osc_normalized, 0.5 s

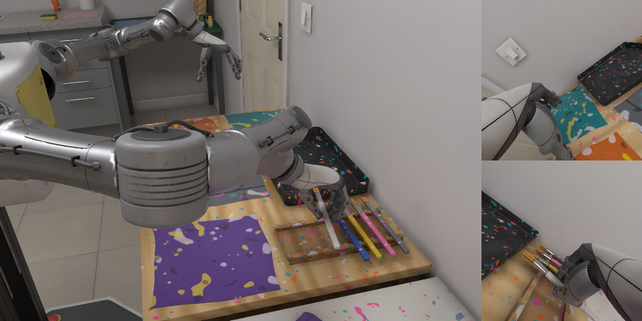R 700 -237 871, 18 0 -98, 98 -2 18, 8, tips 16 37 134, 24 64 134, 6 60 136, -11 62 130. L 578 347 1007, 0 0 -100, -100 0 0, 104, tips 9 10 133, 25 -112 135, 7 -113 135, -11 -113 131. Base. Camera 375 -924 1427, 18 85 -49, 97 -22 -4

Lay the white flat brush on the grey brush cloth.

[-0.302, 0.274, 0.062, 0.000, 0.049, 0.001, 1.00, -0.006, 0.000, 0.000, 0.000, 0.000, 0.000, 0.000, 0.000, 0.000, 0.000, 0.000, 0.000, 0.000, 0.000, 0.000, 0.000, 0.000, 0.000, -1.00, 0.000, 0.000, 0.000, 0.000, 0.000, 0.000, 0.000, 0.000, 0.000, 0.000, 0.000, 0.000, 0.000, 0.000, 0.000]
